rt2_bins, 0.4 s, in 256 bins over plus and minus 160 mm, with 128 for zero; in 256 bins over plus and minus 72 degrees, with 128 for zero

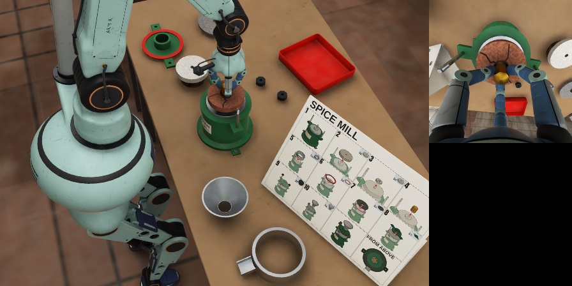R 299 -2 185, 0 0 -100, 33 94 0, 20, tips 0 -18 146, 17 11 146, -14 7 146. Base. Camera -63 -894 1275, 20 54 -82, 94 -34 0

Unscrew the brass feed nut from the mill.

0 128 129 128 128 127 208 246 128 128 128 128 128 128 128 129 128 128 128 128
